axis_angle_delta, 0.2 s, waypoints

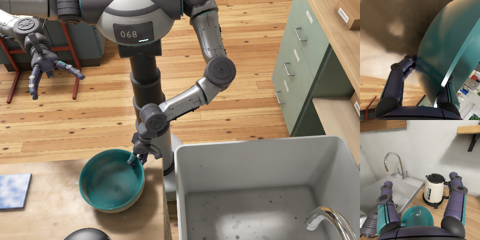R 405 -135 393, 87 48 -7, 48 -87 6, 83, tips 0 -50 96, 8 49 97, -8 49 97. L 403 -28 34, 39 -40 -83, 55 -62 56, 0, tips 0 3 91, 8 -6 98, -8 -6 98. Camera 883 100 868, -61 2 -79, 6 100 -3

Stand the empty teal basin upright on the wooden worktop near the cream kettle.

right position: -0.1 0.0 0.1; rotation: -0.35 -0.90 0.24 0.1
left position: 0.0 0.0 -1.0; rotation: -0.34 -0.93 -0.14 0.8; thumb: 0.0 -1.9 -1.5; index: 0.0 2.4 -1.7; middle: 0.0 2.3 -1.5
